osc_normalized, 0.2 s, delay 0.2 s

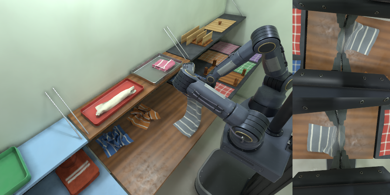R 384 -12 189, 17 1 -99, 9 -100 0, 4. L 472 -5 191, -18 -1 -98, -8 100 0, 2. Base. Camera 45 778 1013, 56 -47 -69, -71 -70 -10

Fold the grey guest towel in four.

[0.008, -0.104, -0.108, -0.001, 0.006, -0.022, 0.96, 0.006, -0.114, -0.109, 0.002, 0.007, -0.021, 0.98, 0.000, 0.000, 0.000]
